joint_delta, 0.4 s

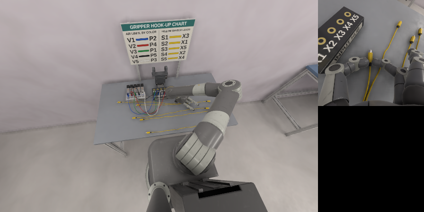R joints 51 89 56 107 87 -111 76, 574 -214 862, 15 -67 -73, -91 -38 16, 5, tips 0 -17 158, 30 106 170, 0 11 160, -30 110 169. Torso joints 913. Base. Camera 7 146 1766, 51 -8 -86, -15 -99 0

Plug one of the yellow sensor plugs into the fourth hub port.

R547456533539513504473495t500516491i500490505m500476484r500497502 T493 B500500500
